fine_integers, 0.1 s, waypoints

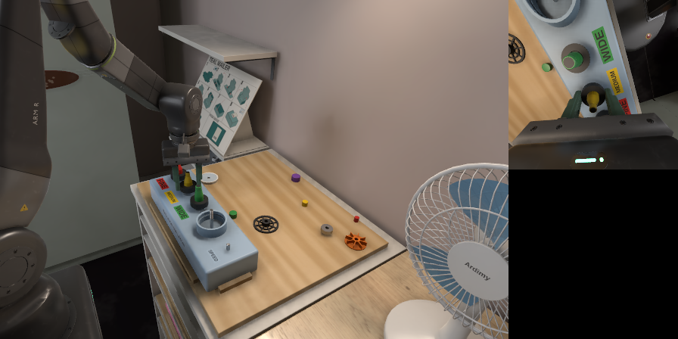R 448 188 983, 0 0 -100, -95 31 0, 43. Base. Camera 200 -486 1464, 48 71 -52, 85 -53 5
44808,18840,98338,18442,-25403,17,4299,0,0,0

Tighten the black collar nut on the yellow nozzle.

44781,18829,98168,12697,-28698,17,5199,33,-36,2
